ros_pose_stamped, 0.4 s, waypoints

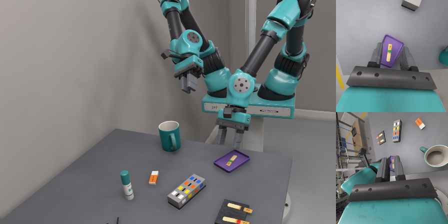R 675 -98 252, 76 21 -61, -11 -89 -45, 15. L 737 48 89, 48 -12 -87, -23 -97 0, 43. Camera 1494 228 587, -80 -41 -43, -40 91 -12
right_pose: {position: {x: 0.6748, y: -0.0981, z: 0.2522}, orientation: {x: -0.886, y: 0.148, z: -0.398, w: 0.187}}
right_gripper: {position: 0.0147}
left_pose: {position: {x: 0.7373, y: 0.0484, z: 0.0888}, orientation: {x: 0.960, y: -0.112, z: 0.255, w: 0.031}}
left_gripper: {position: 0.0430}

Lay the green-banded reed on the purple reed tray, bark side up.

right_pose: {position: {x: 0.6748, y: -0.0980, z: 0.2522}, orientation: {x: -0.888, y: 0.148, z: -0.394, w: 0.185}}
left_pose: {position: {x: 0.7257, y: 0.0511, z: 0.1176}, orientation: {x: 0.960, y: -0.111, z: 0.257, w: 0.028}}
left_gripper: {position: 0.0499}
